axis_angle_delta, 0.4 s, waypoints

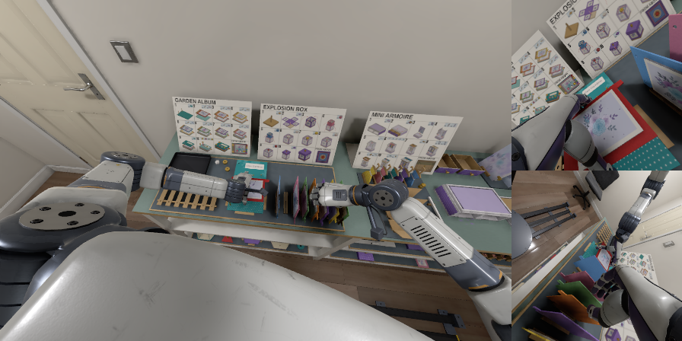R 457 -111 188, 35 6 -93, -25 97 -3, 20, tips 15 29 124, 21 64 126, 4 64 125, -12 65 122, -28 67 109. L 465 201 62, 4 -2 -100, -97 -23 -3, 96, tips 16 20 119, 21 -114 119, 4 -112 121, -12 -111 119, -28 -107 100. Base. Head 21 55. Camera 117 26 772, 54 20 -82, 36 -93 0

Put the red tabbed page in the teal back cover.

right position: 0.0 0.0 -1.0; rotation: 0.27 0.64 0.72 0.1; gripper: 0.0; thumb: 0.2 1.2 -0.3; index: -0.1 -0.6 -0.2; middle: 0.0 -0.2 -0.1; ring: 0.0 -0.3 0.0; little: 0.0 -0.3 0.0
left position: -1.2 -0.2 -0.4; rotation: -0.26 -0.72 -0.65 0.1; thumb: 0.0 -0.4 0.1; index: 0.0 0.6 0.3; middle: 0.0 0.0 0.0; ring: 0.0 0.2 0.1; little: 0.0 0.0 0.0
head: -0.1 0.0
